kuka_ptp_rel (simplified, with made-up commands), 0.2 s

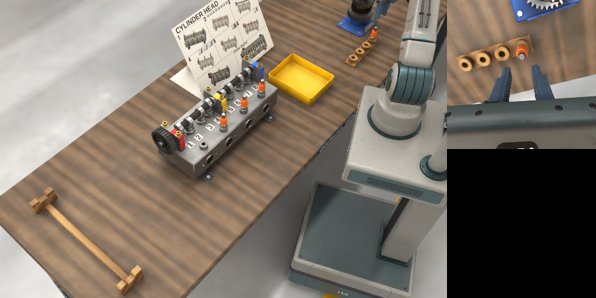R joints 83 46 6 87 -5 48 -42, 170 -570 152, 0 0 -100, -55 -83 0, 29. Torso joints 594. Base. Camera 246 1096 1312, 20 -57 -80, -94 -33 0

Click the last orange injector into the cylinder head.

PTP_REL {A1 -0.18, A2 2.02, A3 -0.26, A4 -0.11, A5 -0.10, A6 -1.95, A7 0.06}
